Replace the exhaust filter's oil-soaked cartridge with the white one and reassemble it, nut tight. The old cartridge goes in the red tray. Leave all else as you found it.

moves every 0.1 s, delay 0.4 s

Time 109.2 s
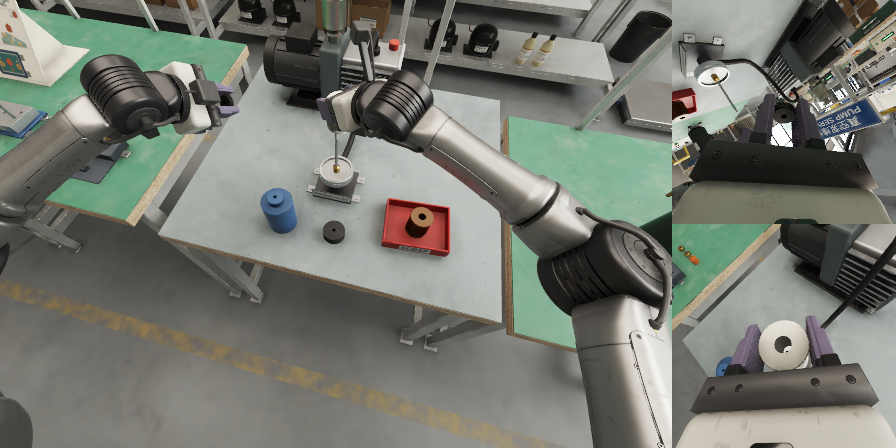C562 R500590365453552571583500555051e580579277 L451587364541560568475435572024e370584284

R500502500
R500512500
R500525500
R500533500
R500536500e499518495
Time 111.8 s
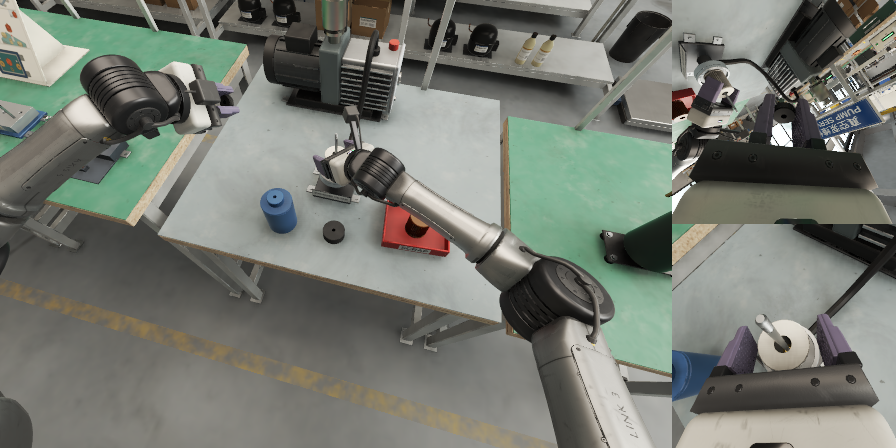C562 R499625365453552572584500555074e577598273 L451587364541560568475435572024e370584284

R517484463499496500500
R512496457498494499500e533498482
R506511453498493499500e529504480
R501522451498492499500e523512479
R498527452498492499500e518515479
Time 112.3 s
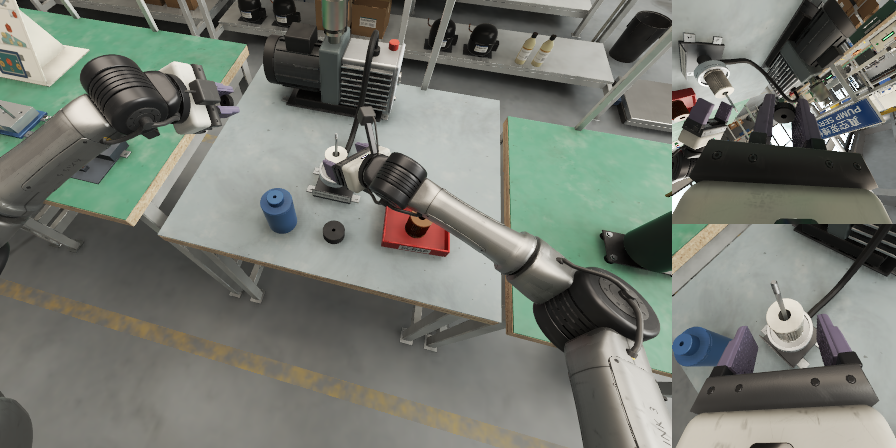C562 R506616353452552571583500556074e588597269 L451587364541560568475435572024e370584284

R497526456499492499500
R498522464499494499500
R499516474499496499500
R499510484
hold
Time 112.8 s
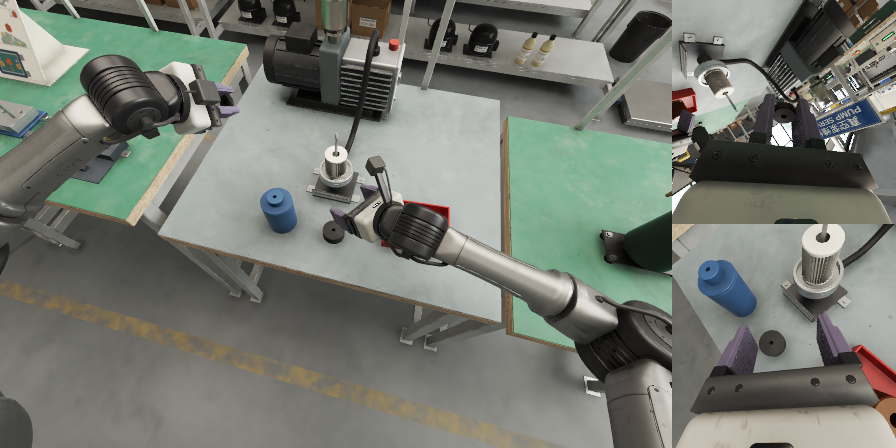C562 R507624328444555562574500567074e602601258 L451587364541560568475435572024e370584284

hold
hold
R500500500
R497504502
R493511507
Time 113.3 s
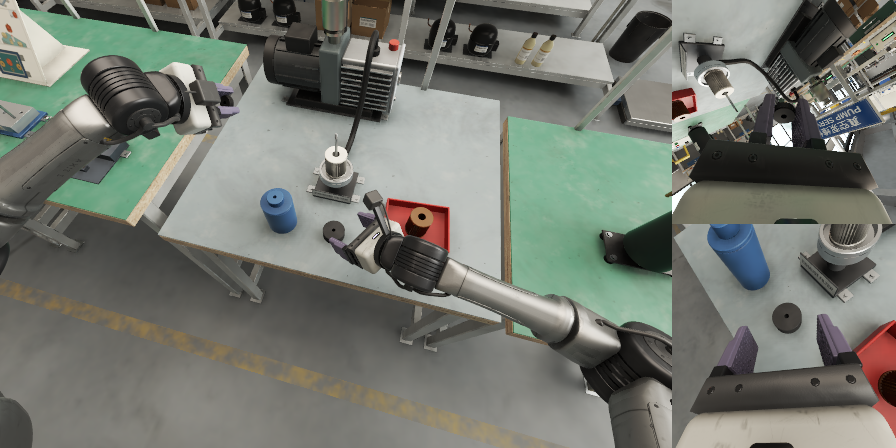C562 R507631318442556559571500570074e606607251 L451587364541560568475435572024e370584284

R487518512
R483523516e480509510
R483524517
R486520515
R490516510
